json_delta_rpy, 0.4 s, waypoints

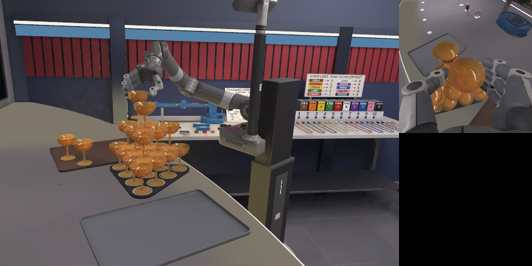R 153 662 349, -43 70 -57, 85 52 0, 78, tips 0 -49 176, 30 45 178, 0 52 178, -30 45 178. Base. Camera -957 1402 575, 68 -67 -29, -69 -72 3

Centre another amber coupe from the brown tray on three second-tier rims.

{"arm": {"position": {"x": -3.4, "y": 1.9, "z": -3.0}, "rotation": {"roll": 0.0, "pitch": 0.2, "yaw": 0.6}, "grip": 0.41, "thumb": {"thumb_x": 0.0, "thumb_y": 2.9, "thumb_z": -0.3}, "index": {"index_x": 0.0, "index_y": 1.0, "index_z": 0.0}, "middle": {"middle_x": 0.0, "middle_y": -4.0, "middle_z": 0.0}, "ring": {"ring_x": 0.0, "ring_y": 0.5, "ring_z": 0.0}}}
